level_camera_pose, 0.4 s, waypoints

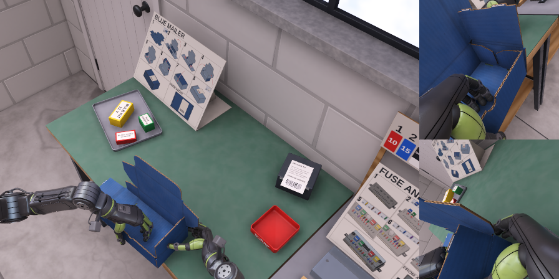R -91 1089 531, -92 24 31, 38 34 86, 90, tips 16 -6 124, 20 95 127, 4 104 125, -13 104 122, -28 103 103. L -234 1141 541, 4 96 -26, -97 -2 -22, 53, tips 16 -10 124, 21 -78 125, 4 -78 124, -12 -71 120, -28 -76 109. Base. Camera 2012, 0 77 64, 100 0 0
R477772383408524531538534586090t500500500i500500500m500500500r500500500l500500500 L442785385504596474403498478053t500500500i500500500m500500500r500500500l500500500 B500500500

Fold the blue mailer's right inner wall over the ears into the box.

R477772383408523531538534586089i500498500r500499500 L441788385502596472403495478053t499499500i500501500m500500501r500497502
